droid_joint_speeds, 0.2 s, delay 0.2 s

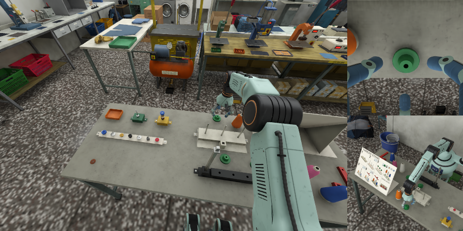R joints -1 52 52 0 66 -59, 647 12 871, 0 0 -100, 49 87 0, 71, tips 0 -44 147, 38 22 147, -38 21 147. Torso joints 239. Base. Camera 52 222 1483, 65 10 -76, 15 -99 0

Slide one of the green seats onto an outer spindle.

[0.00, 0.00, 0.00, 0.00, 0.00, 0.00, 0.50, 0.000, 0.000, 0.000, 0.000, 0.000, 0.000, 0.000, 0.000, 0.000, 0.000, 0.000, 0.000, 0.00]
